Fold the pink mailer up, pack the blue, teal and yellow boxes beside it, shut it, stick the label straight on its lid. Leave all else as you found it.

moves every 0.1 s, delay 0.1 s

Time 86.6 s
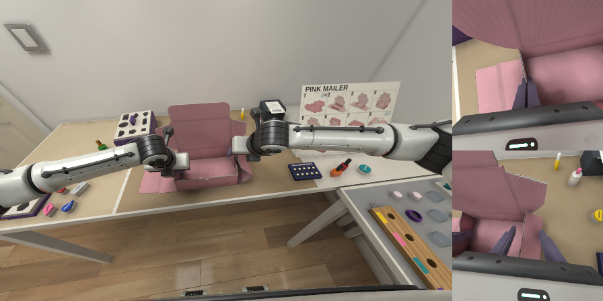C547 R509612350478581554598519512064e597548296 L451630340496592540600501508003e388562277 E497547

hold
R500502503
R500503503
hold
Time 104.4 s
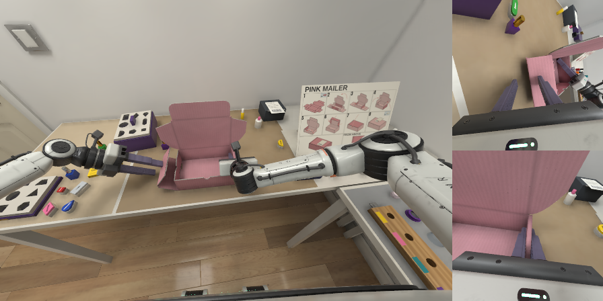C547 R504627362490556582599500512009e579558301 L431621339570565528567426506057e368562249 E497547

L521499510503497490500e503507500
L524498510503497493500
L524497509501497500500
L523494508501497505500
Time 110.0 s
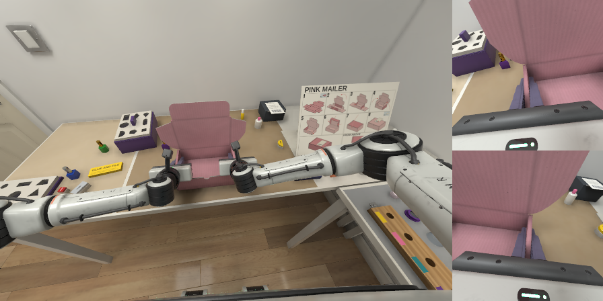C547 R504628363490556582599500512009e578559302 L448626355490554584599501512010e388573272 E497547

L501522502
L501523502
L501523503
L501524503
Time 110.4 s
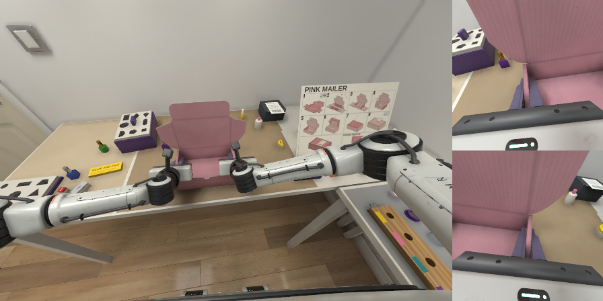C547 R504628363490556582599500512009e578559302 L448627355490555583599501512010e388573272 E497547

L501524503
L501524503
L501524503
L501524503
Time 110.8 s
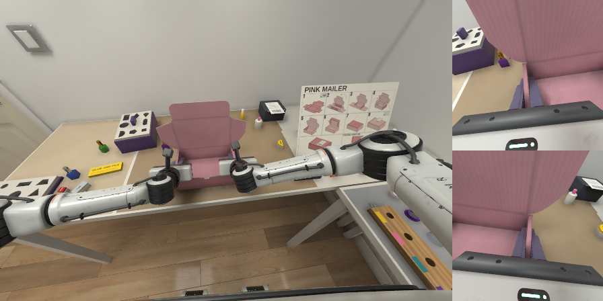C547 R504628363490556582599500512009e578559302 L448627355490556582599501512010e388573272 E497547

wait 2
R500520502505500501521 L501524503504501501521
R500522502
hold
R500521502 L501522504
R501512503 L499513504
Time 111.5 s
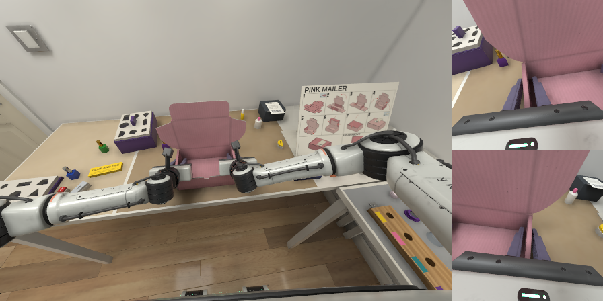C547 R504628362489558581599501512030e579558302 L449628355492557582600500509031e387573272 E497547

R502501503 L498505504
R502494504 L497498504
R501489502e499499500 L497491503506498502500
R502481496499500500500e504485502 L498482496498498501500
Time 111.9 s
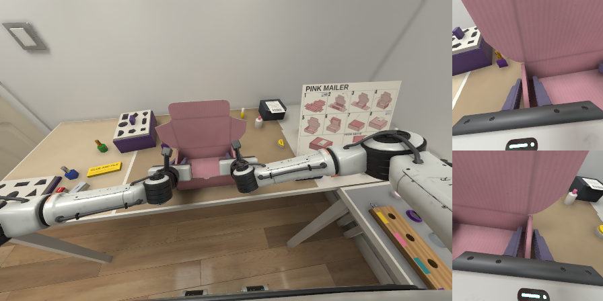C547 R504626361490556583599500512030e580558300 L449626353492556582600501510031e387572270 E497547

R503474487490500499500e510473503 L499473486490498499500
R505467478483500498500 L499466475483499498500
R507465472479501497540 L498464470479501498540e491468507
R513469473480504498540 L491469474479505500540
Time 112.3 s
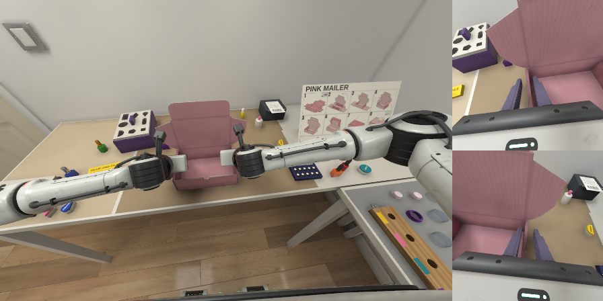C547 R506613354491569572599500511030e583548301 L449614346492571570599501511031e385566272 E497547

R521477478482509500540 L480479481481511502540
R529489486487516503540 L468492491485517504536
R535499493492522504540e513496495 L459501499489522505500
R539505497494524503539 L455506503490524505500
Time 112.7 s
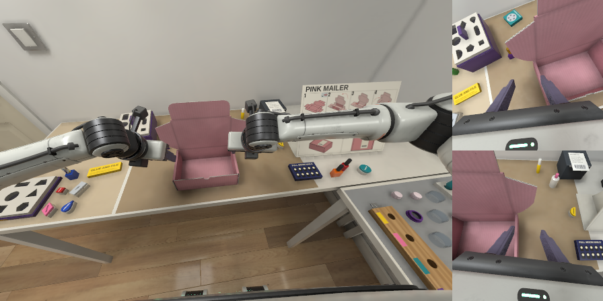C547 R517605346501584555600504493081e589538300 L438607340500586551599506491076e376553267 E497547

R540505498495525503500 L453506504491524505500
R540506498495525504500 L453506503492525505500
R540506498495525504500 L453507503492525506500
R540506498495525503500e514501491 L452507503491524506500e497491496
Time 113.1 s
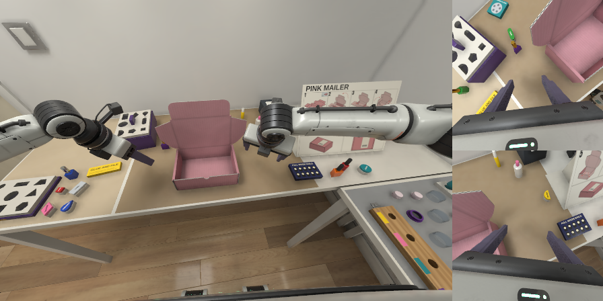C547 R534607345515588545590507456109e596539296 L418608341510592537588509454077e368547255 E497547

R540506497495524503500e514500491 L452506503491524506500e500494501
R539506497495524503500e515501490 L451506503492525506500e503498507
R538506497495525504500e514503490 L452507502492525507500
R538505498495525504500e515502489 L451506503492525507500
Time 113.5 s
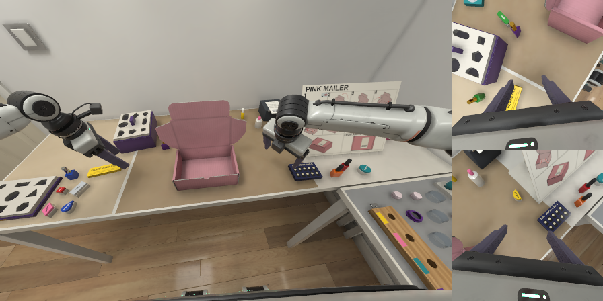C547 R552610344524592531567507426109e602540292 L396612342513597521565507424077e368546255 E497547

R539505497495524503500e513502490 L451506503492524507500
R538505497495524503500e511502491 L455506503493522506500
R537505497495524504500 L461504503494519505500
R535505497496523504500 L477502501496511504500
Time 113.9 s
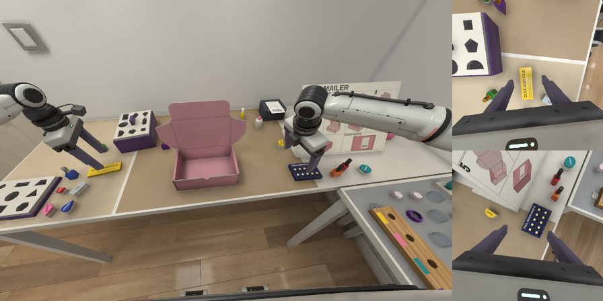C547 R569612343527595514534504406109e608541288 L376614344510599505534501406077e372546264 E497547

R531505497496520503500 L492501500
R518502498498512501500
R506501499
hold
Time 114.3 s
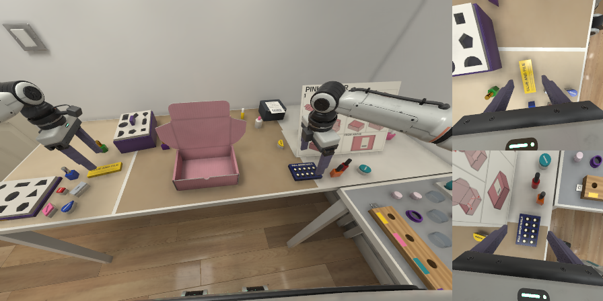C547 R579613342525597503510500401109e612542284 L372614344508600502528500404077e375545267 E497547

hold
hold
hold
R499499500
L500500499
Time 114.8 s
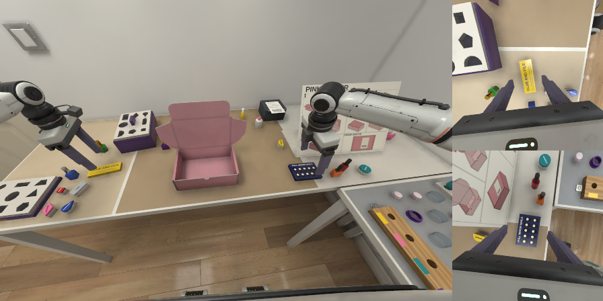C547 R579613342526597503511500401109e612542284 L372614344508600502528500404077e375545267 E497547

hold
R500500499
hold
hold
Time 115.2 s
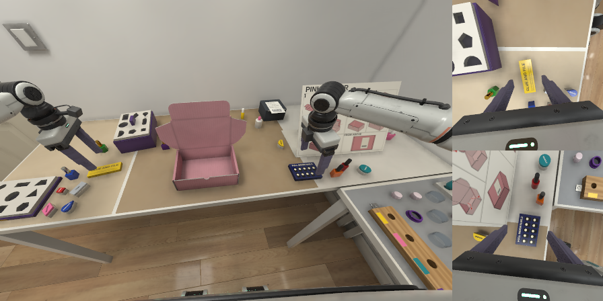C547 R579613342526597503511500401109e612542284 L372614343508600502528500404077e375545267 E497547

R500513499500500500494
R501525498499501500500
R501529498
R500528498
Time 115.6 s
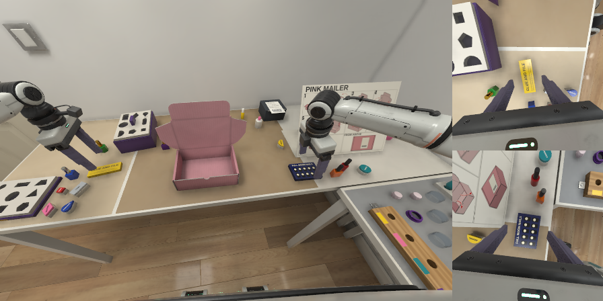C547 R579620341526597502510499401105e612544284 L372614343508600502528500404077e375545267 E497547

R500526499e499506500
R500521499
R500511500
R500504500
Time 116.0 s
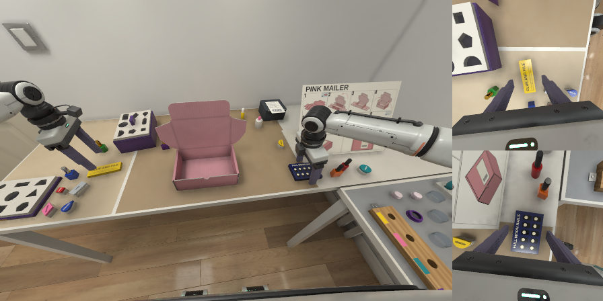C547 R579630340526597502510499401103e611548285 L372614343508600502528500404077e375545267 E497547

hold
R500500500500500500460
hold
hold
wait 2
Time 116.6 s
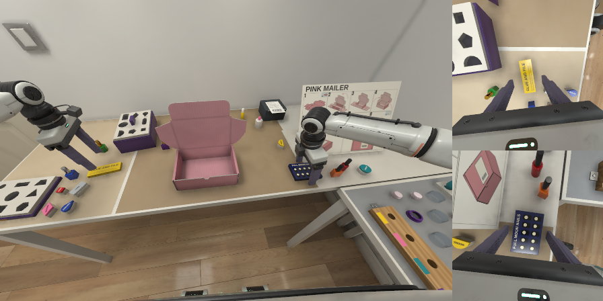C547 R579630341526597502510500401097e611548285 L372614343508600502528500404077e375545267 E497547

hold
hold
hold
R500497500
R500483500
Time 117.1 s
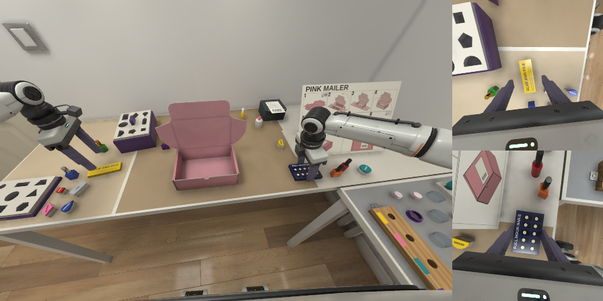C547 R579630341526597502510499401072e611548285 L372614343508600502528500404077e375545267 E497547

R500468500
R500461500
R500463500
R500477500
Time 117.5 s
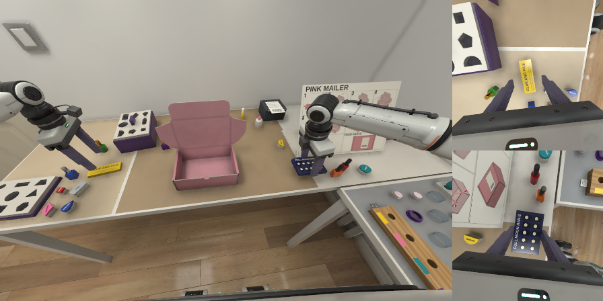C547 R579618341526597503510500401072e612544284 L372614343508600502528500404077e375545267 E497547

hold
R500500500
hold
R497500500500498500500
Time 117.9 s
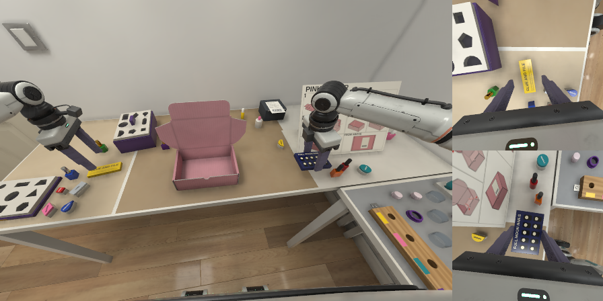C547 R579613341526597502510500401072e612542284 L372614343508600502528500404077e375545267 E497547

R484496501500492500500
R468490501500484500500e490493510
R456486502500478500500
R450485502500475500500
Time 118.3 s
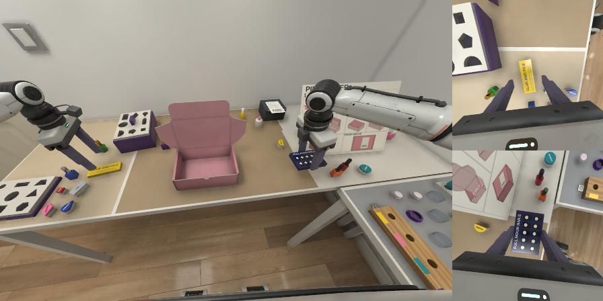C547 R570609341525596507527500404072e608539288 L372614343508600502528500404077e375545267 E497547

R447485501500474501500
R447486501500474501500
R447489502500474500500e474493517
R447492502500474500500e471494517
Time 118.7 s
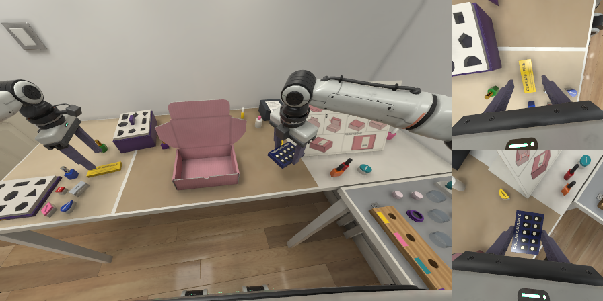C547 R549603341521597515558500419072e600538294 L372613343508600502528500404077e375545267 E497547

R446495501500473500500e470495515
R446498501500473501500
R447500501500474501500
R447503501500474501500
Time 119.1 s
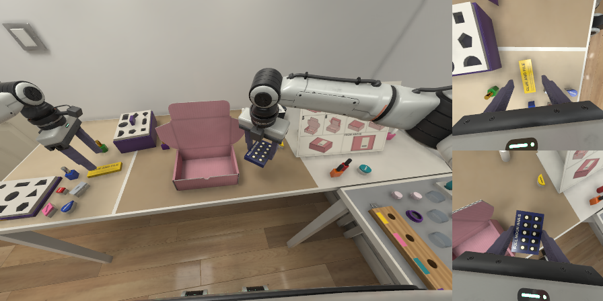C547 R526602342514597522586499449072e587537301 L372614343508600502528500404077e375545267 E497547

R446505500500474500500
R446507500500474501500e466501508
R449510501501473501500
R455514502501475501500
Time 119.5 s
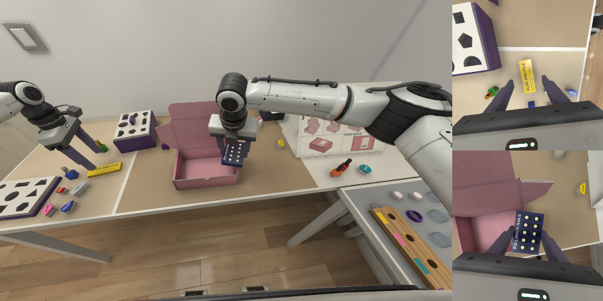C547 R502604342504597525599499486072e572538305 L372614343508600502528500404077e375545267 E497547

R469527503500484501500
R483538504
R493541504501499500500
R499538503501500500500
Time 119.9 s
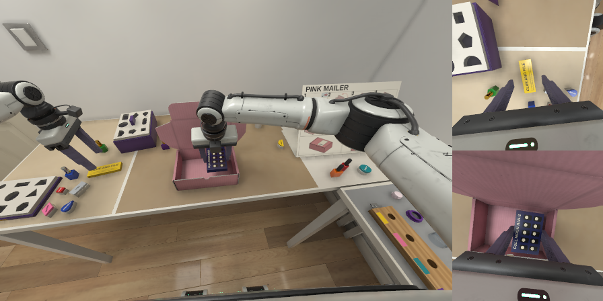C547 R488615343498597525599500511072e561544306 L372614343508600502528500404077e375545267 E497547

R501530502e499513498
R501521501500500501513e499508499
R500511500
R500504500500500500500
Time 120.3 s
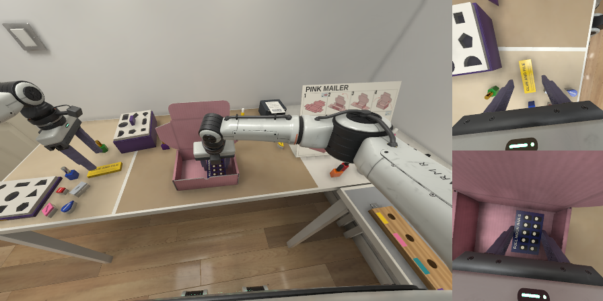C547 R487629344497597525599500511072e560551305 L372614343508600502528500404077e375545267 E497547

hold
hold
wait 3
R500497500
R501485498
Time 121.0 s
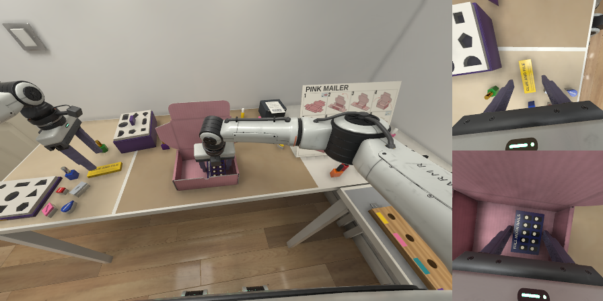C547 R487629344497597526599500511085e560551305 L372614343508600502528500404077e375545267 E497547

R501470495
R501456493
R504449493500500500461e509473502
R518453496498500501500e522474500
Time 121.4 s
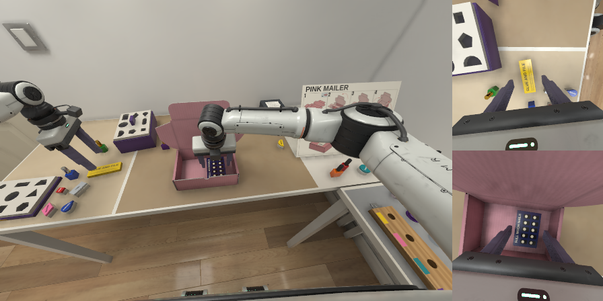C547 R488614342497597526599500511085e563542306 L372614343508600502528500404077e375545267 E497547

R534462500496500503500
R544471504496499505500
R549476506495499505500
R551479506495499505500
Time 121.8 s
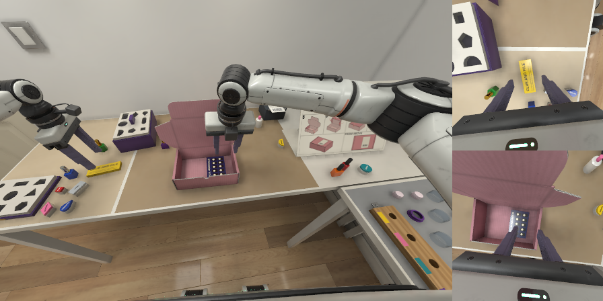C548 R500599342492597523599505512046e577536304 L373613343508600502528500404077e375545267 E497547

R551479506495499505500e547494480
R551479506495500505500
R549479506495500505500
R543483505496499504500
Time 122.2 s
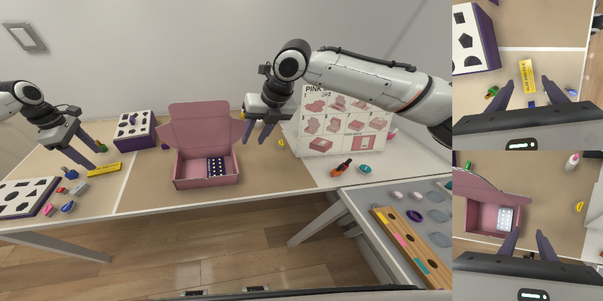C547 R522590345484597516598514513046e597535296 L372614343508600502528500404077e375545267 E497547

R534487505497499503500
R519493503498500502500
hold
R500500500 L500500500
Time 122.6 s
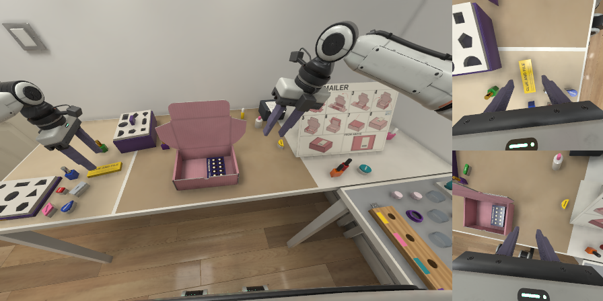C547 R537584347478597511597521513046e606535290 L372614343508600502528500404077e374545267 E497547

hold
L500502500500500500493
L499512500
L499523500500499500500
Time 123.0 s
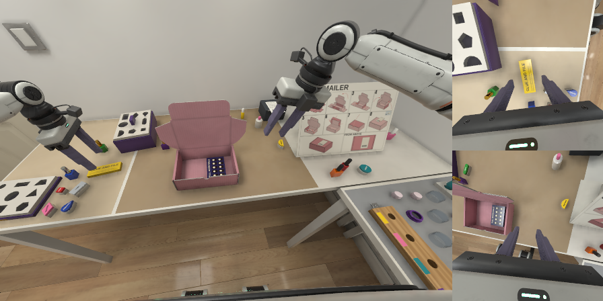C547 R537584347478597511597521513046e606535290 L372615343508600502528500404077e375546267 E497547

L499527500
L499527501500499499500
L500524501
L500520500
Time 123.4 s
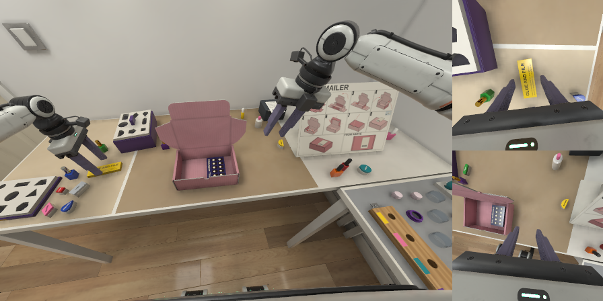C547 R537584347478597511597520513046e606535290 L372625343508600502530500405070e376550268 E497547

L500511500
L500503500
hold
L500500500500500500460
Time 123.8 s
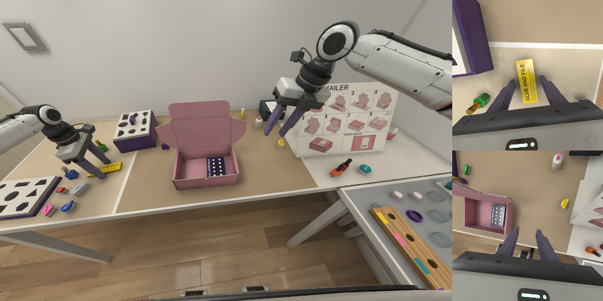C547 R537584347478597511597520513046e606535290 L372630344509600502530500405070e377552268 E497547

hold
hold
L500500500
hold
hold
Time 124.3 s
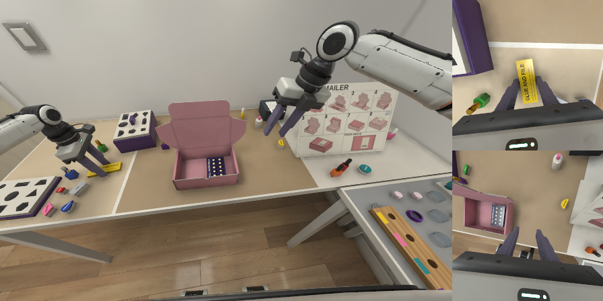C547 R537584347478597511597520513046e606535290 L372630344509600502530500405041e377552268 E497547

hold
hold
L500497500
L500483500
L500468500
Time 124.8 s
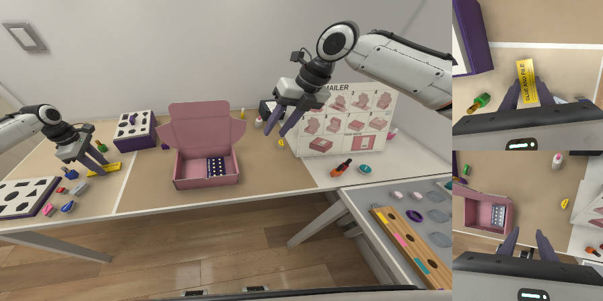C548 R537584347478597511597520513046e606535289 L372628344509600502530500405040e376551268 E497547

L500461500e495481496
L500463499
L500477500
L499492500
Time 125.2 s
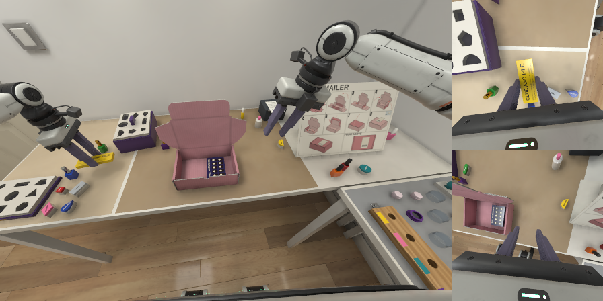C547 R537584347478597511597520512046e606535290 L372613344509600503530500405040e375545267 E497547

hold
hold
L515496497500493500500
L531492493500486500500
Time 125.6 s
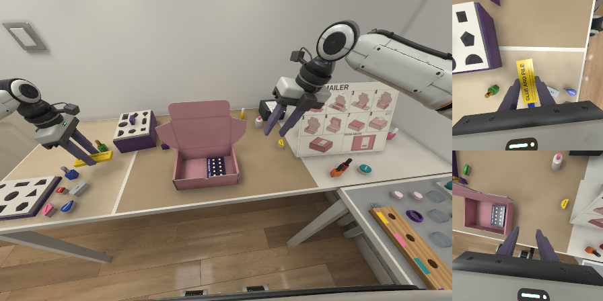C547 R537584347478597511597520512046e606535289 L374612343509600503534500406040e374544266 E497547

L543488489500482501500
L551485487500479500500
L555485487500477499500
L555486487499477498500
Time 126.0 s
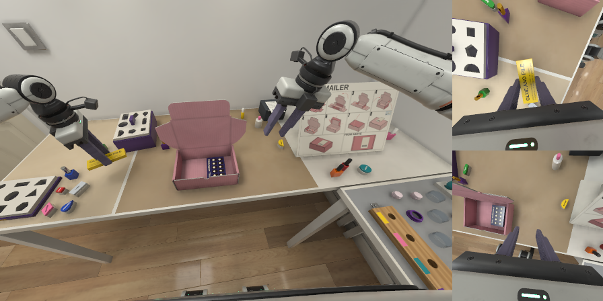C547 R537584347478597511597520513046e606535290 L395606338506600506561501421040e371544262 E497547

L556488489499476499500e505496509
L558490493499476499500
L558494496499476499500
L558497499500476499500
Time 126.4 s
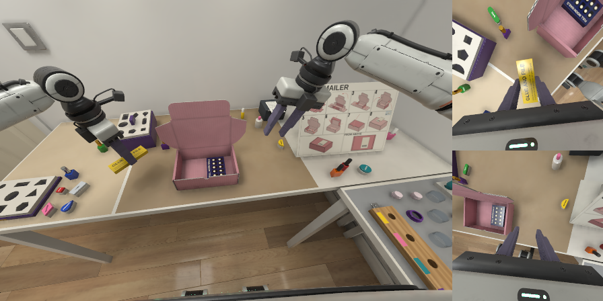C547 R537584347478597511597520512046e606535290 L420602334504600507585500448040e375543268 E497547

L558500503500475499500
L558504505500475499500
L556507508500476500500e534502532
L555508509500476500500e538501531
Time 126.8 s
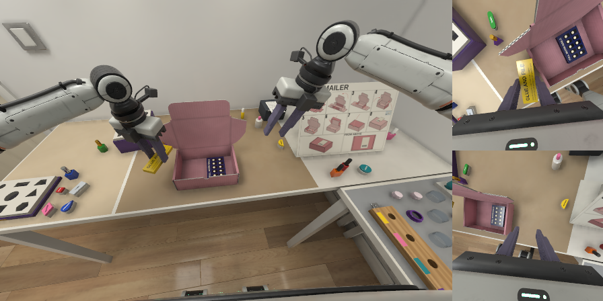C547 R537584347478597511597520512046e606535290 L445604336501600508598500482040e388544282 E497547

L552511510500477499500
L546518509501479499500
L529530508501487500500
L512539506
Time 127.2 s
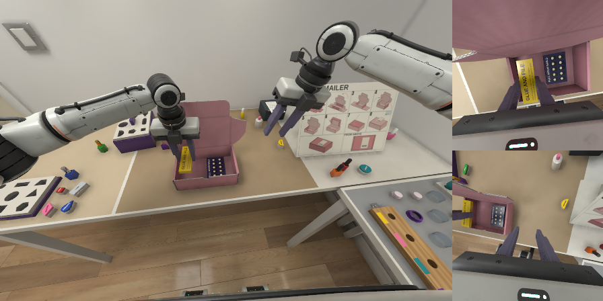C547 R537584347478597511597520512046e606535290 L464612340498600508599501511040e404549291 E497547

L502539504
L499534503
L500527502
L500520501501500500512
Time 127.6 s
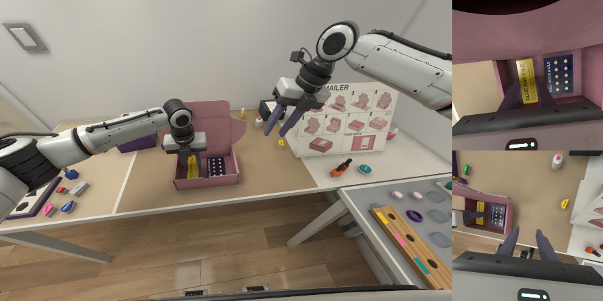C547 R537584347478597511597520513046e606535290 L465627342499600508599500511040e406556291 E497547

L500510500e499501499
L499503499500500500500
hold
hold
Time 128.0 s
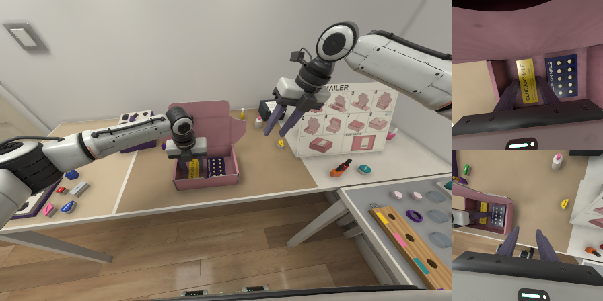C547 R537584347478597511597520513046e606535290 L465630342499600509599500511052e406557291 E497547

hold
L500497500
L500484498
L500469496
L500454493
